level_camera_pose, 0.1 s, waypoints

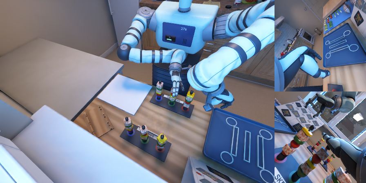R 151 523 412, -13 85 -51, -22 -52 -82, 24, tips 47 87 63, 19 119 83, 8 128 86. L 267 434 261, 0 100 4, -100 0 -4, 27, tips 13 -12 105, 13 -67 105, 5 -37 62. Base. Camera 634, -6 77 64, 100 8 0
R538631353487585449478448418024t500500500i500500500m500500500 L567609315500600504400500496027t500500500i500500500m500500500 B500500500

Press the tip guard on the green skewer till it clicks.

R538627353487585449478447418024i504502498m496501500 L567609315500600503400500496028 B501500500
